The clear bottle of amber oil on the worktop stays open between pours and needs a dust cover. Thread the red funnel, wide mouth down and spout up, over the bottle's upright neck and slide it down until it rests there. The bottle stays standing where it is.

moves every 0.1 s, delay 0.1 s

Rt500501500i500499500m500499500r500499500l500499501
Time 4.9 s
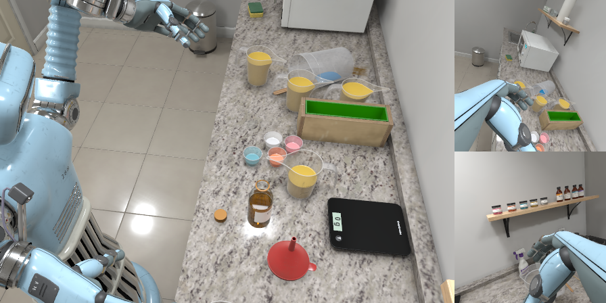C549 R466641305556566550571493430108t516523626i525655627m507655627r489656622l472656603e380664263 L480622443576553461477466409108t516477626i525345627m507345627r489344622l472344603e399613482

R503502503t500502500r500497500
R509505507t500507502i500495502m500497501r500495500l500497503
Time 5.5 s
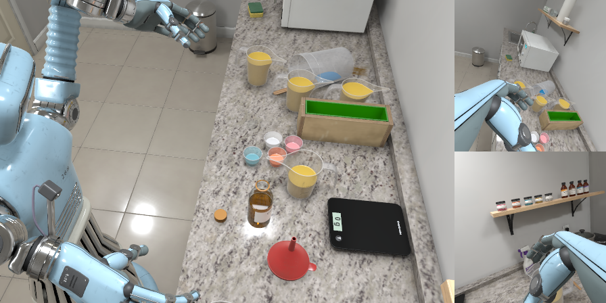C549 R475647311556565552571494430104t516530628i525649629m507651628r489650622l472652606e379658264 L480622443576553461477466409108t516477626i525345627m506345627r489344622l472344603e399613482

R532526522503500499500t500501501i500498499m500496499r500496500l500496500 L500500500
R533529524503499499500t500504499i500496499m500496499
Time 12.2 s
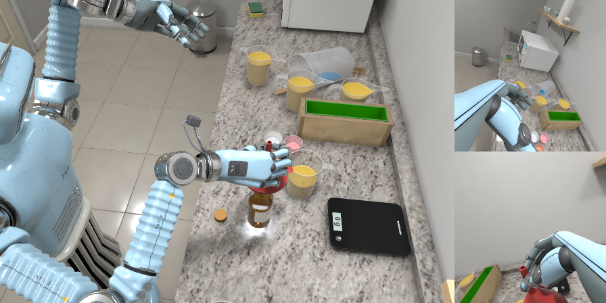C549 R522666394519553582597500477012t516576627i525604628m507604627r489598622l473601606e445676304 L480622443576553461477466409108t516477626i525345627m507345627r489344622l472344603e399613482

hold
hold
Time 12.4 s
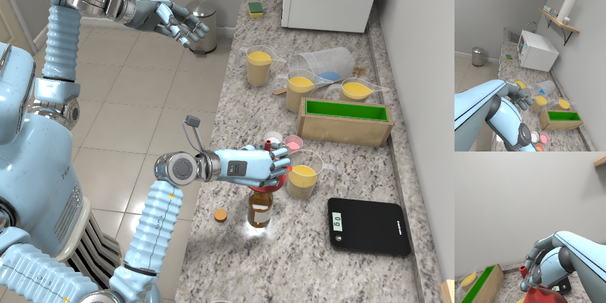C549 R522666394519553583597500478012t516576627i525604628m507604627r489598622l473601606e445676304 L480622443576553461477466409108t516477626i525345627m506345627r489344622l472344603e399613482

R500508499
R499517499
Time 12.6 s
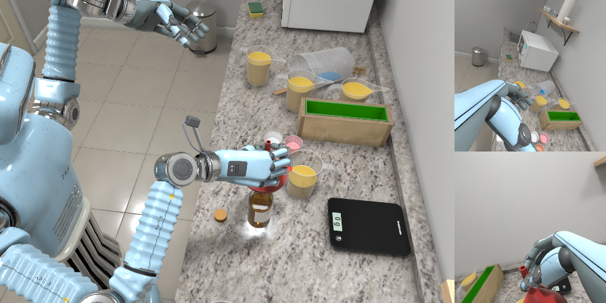C549 R522667394519553583597500478012t516576627i525604628m507604627r489598622l473601606e445676304 L480622443576553461477466409108t516477626i525345627m507345627r489344622l472344603e399613482

R499524500
R499528500e496515497
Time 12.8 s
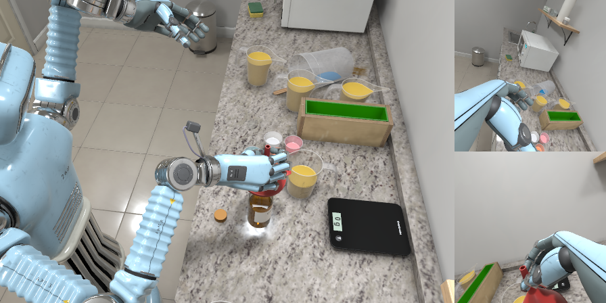C549 R522671394519553583597500478012t516576627i525604628m507604627r489598622l473601606e445679303 L480622443576553461477466409108t516477626i525345627m507345627r489344622l472344603e399613482

R499530500t501504499i499496499
R500528499
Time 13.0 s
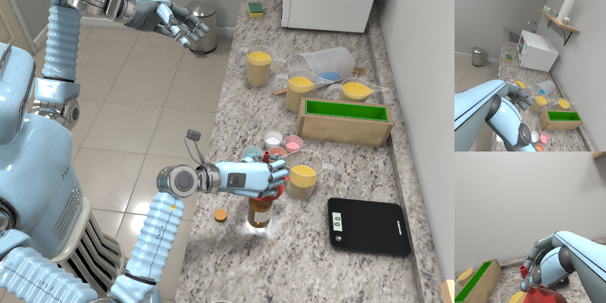C549 R522678394519553583597500478012t516576627i525604628m507604627r489598622l473601606e444682302 L480622443576553461477465409108t516477626i525345627m507345627r489344622l472344603e399613482

R500521500
R499514500
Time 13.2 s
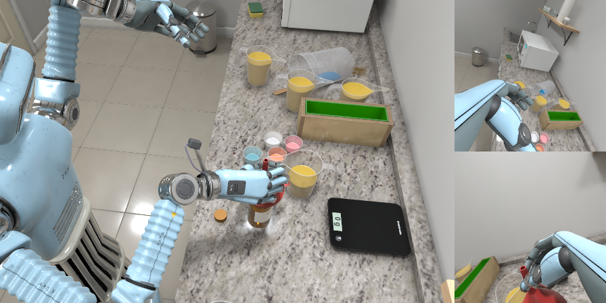C549 R522684394519553583597500478012t516576627i525603627m507604627r489598622l473601606e443686302 L480622443576553461477466409108t516477626i525345627m507345627r489344622l472344603e399613482

R499510500
R499507500
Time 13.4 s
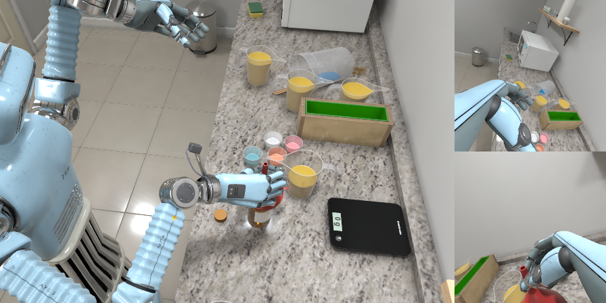C549 R522686394519553583597500478012t516576627i525603627m507604627r489598622l473601606e442689302 L480622443576553461477465409108t516477626i525345627m507345627r489344622l472344603e399613482

R500504500
hold
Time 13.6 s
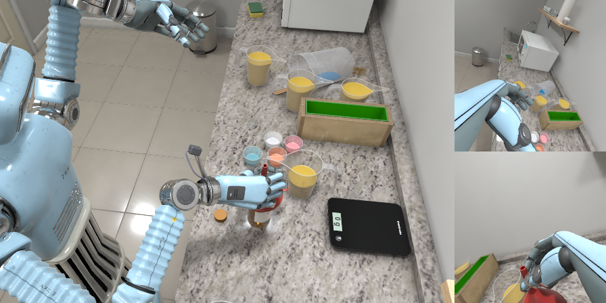C549 R522688394519553583597500478012t516576627i525603627m507604627r489598622l473601606e442690302 L480622443576553461477466409108t516477626i525345627m507345627r489344622l472344603e399613482

hold
hold
Rt500502500i500498500m500499500
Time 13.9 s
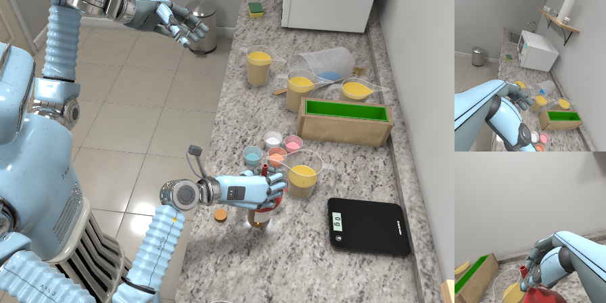C549 R522688394519553583597500478012t516576627i525603627m507604627r489598622l473601606e442690302 L480622443576553461477466409108t516477626i525345627m506345627r489344622l472344603e399613482

Rt500499500i500499500m500499500
Rt500498500i500502500m500502500r500502500l500502500
Rt500495500i500505500m500505500r500505500l500505500
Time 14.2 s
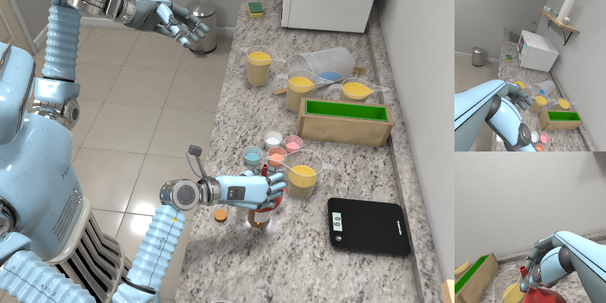C549 R522688394519553583597500478013t516575627i525604628m507604627r489598622l473601606e442690302 L480622443576553461477466409108t516477626i525345627m507345627r489344622l472344603e399613482

Rt500495502i500506500m500506500r500511500l500511500
Rt500495499i500504500m500503500
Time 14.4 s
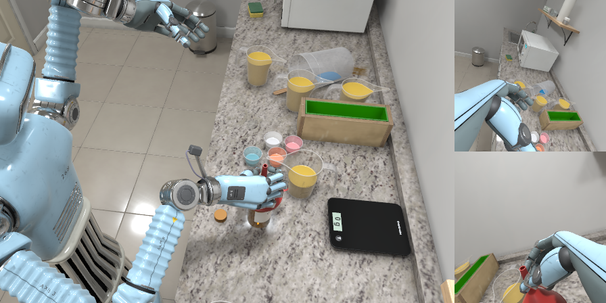C549 R522688394519553583597500478017t516573627i525606628m507606627r489600622l473603606e442690302 L480622443576553461477466409108t516477626i525345627m507345627r489344622l472344603e399613482

Ri500501500
Rt500498498
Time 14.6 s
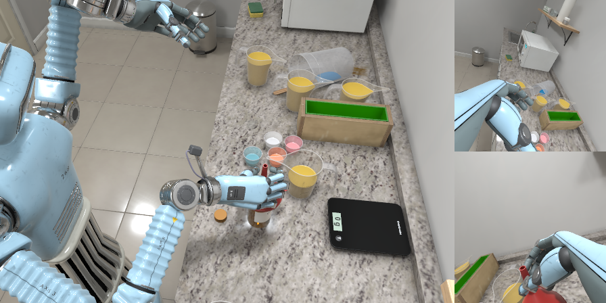C549 R522688394519553583597500478024t516569628i525609628m507610627r489608622l473611606e442690302 L480622443576553461477466409108t516477626i525345627m506345627r489344622l472344603e399613482

R499498497t500499500i500502500m500502500r500503500l500503500
R498495492t500499499
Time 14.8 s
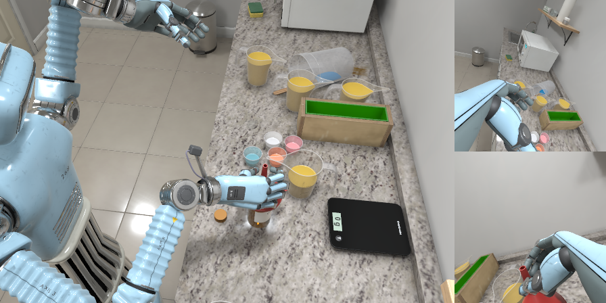C549 R522688394519553583597500478026t516567628i525609628m507610627r489609622l473612606e442690302 L480622443576553461477466409108t516477626i525345627m507345627r489344622l472344603e399613482

R496489484t500498499i500505500m500504500r500505500l500505500
R494483476e491485481
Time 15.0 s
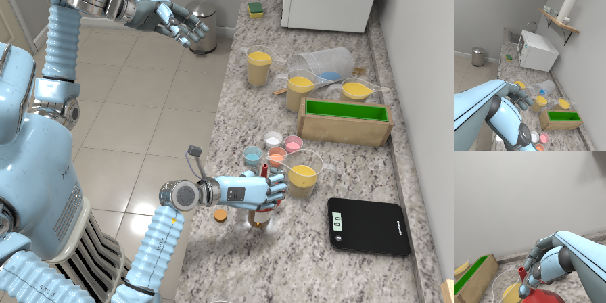C549 R521687393519553583597500478028t516567627i525611628m507611627r489611622l473614606e441689301 L480622443576553461477465409108t516477626i525345627m507345627r489344622l472344603e399613482

R493477471t500495500i500505500m500505500r500505500l500505500
R492473467
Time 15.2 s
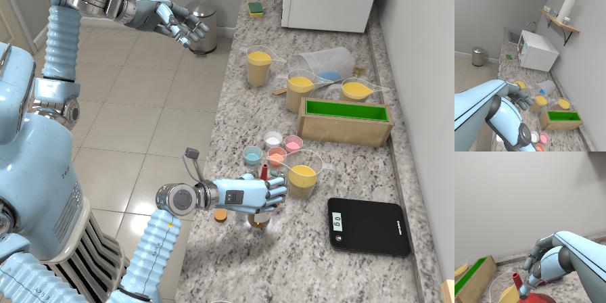C549 R520683388519553583597500477033t516565627i525614628m507613627r489614622l473617606e439687296 L480622443576553461477465409108t516477626i525345627m507345627r489344622l472344603e399613482

R492473467t500495500i500504500m500505500r500505500l500504500
R493475471
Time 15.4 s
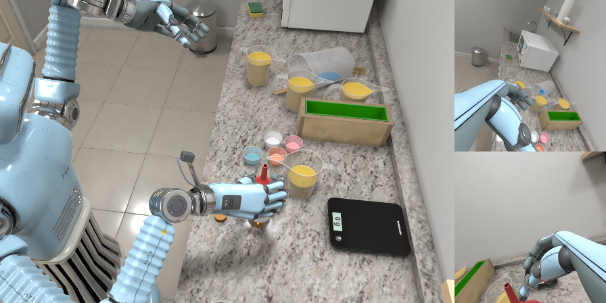C549 R519678380519553583597500477038t516562627i525616628m507616627r489617622l473620606e436683291 L480622443576553461477465409108t516477626i525345627m507345627r489344622l472344603e399613482

R495480478t500496500i500505500m500505500r500505500l500504500
R496486485r500503500
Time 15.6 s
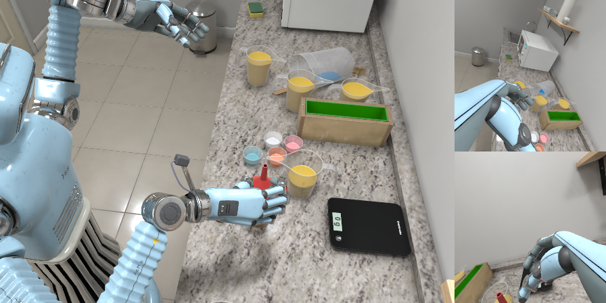C549 R517673375519553583597500477042t516560627i525618628m507618627r489619622l473622606e432679286 L480622443576553461477465409108t516477626i525345627m507345627r489344622l472344603e399613482

R498492491i500502500
R499496496
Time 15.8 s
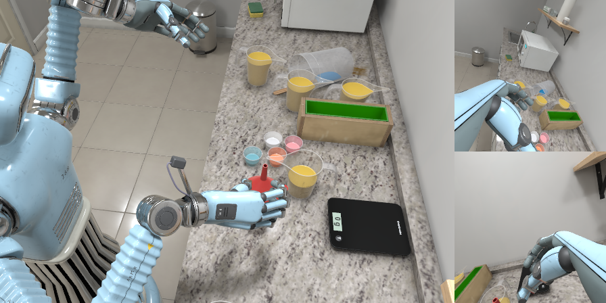C549 R516669370519553583597500478047t516558627i525621628m507621627r489622622l473624607e430677284 L480622443576553461477466409108t516477626i525345627m507345627r489344622l472344603e399613482

hold
hold
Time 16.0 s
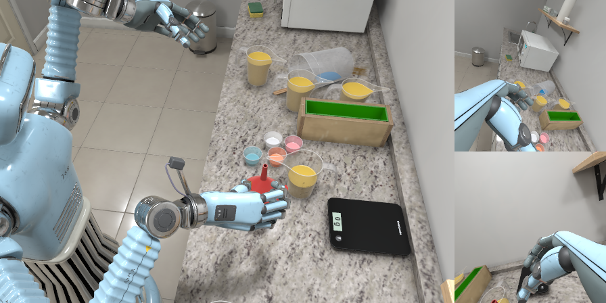C549 R516668369519553583597500478048t516558627i525622628m507622627r489622622l473625607e430677284 L480622443576553461477466409108t516477626i525345627m507345627r489344622l472344603e399613482

hold
hold
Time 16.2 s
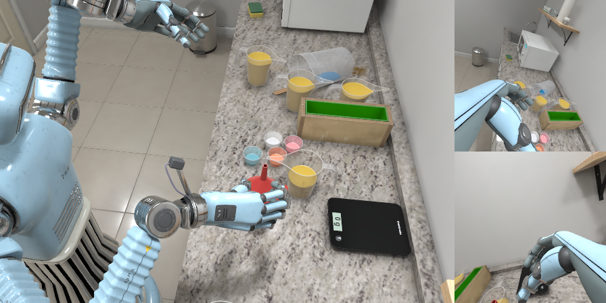C549 R516668369519553583597500478048t516558627i525622628m507622627r489622622l473625607e430676284 L480622443576553461477466409108t516477626i525345627m507345627r489344622l472344603e399613482

hold
hold
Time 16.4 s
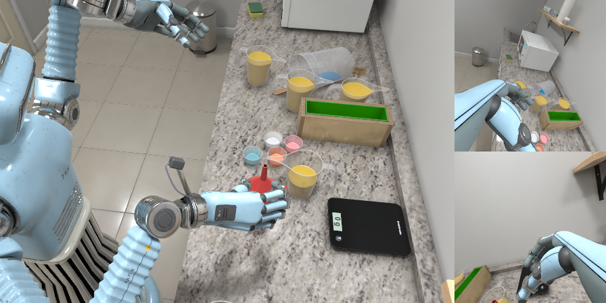C549 R516668369519553583597500478048t516558627i525622628m507622627r489622622l473625607e430677284 L480622443576553461477466409108t516477626i525345627m507345627r489344622l472344603e399613482

hold
hold
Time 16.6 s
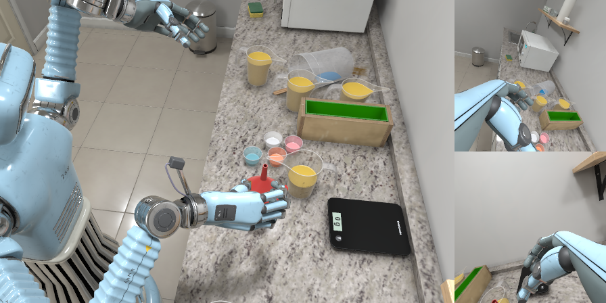C549 R516668369519553583597500478048t516558627i525622628m507622627r489622622l473625607e430677284 L480622443576553461477466409108t516477626i525345627m507345627r489344622l472344603e399613482

hold
hold
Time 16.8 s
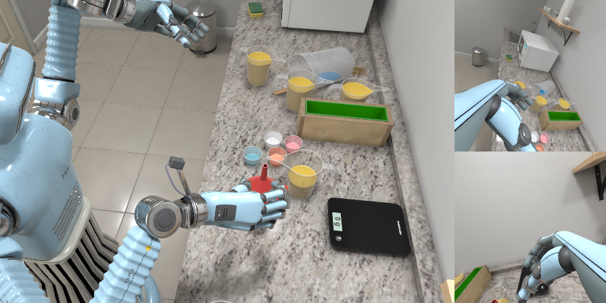C549 R516668369519553583597500478048t516558627i525622628m507622627r489622622l473625607e430677284 L480622443576553461477466409108t516477626i525345627m507345627r489344622l472344603e399613482

done
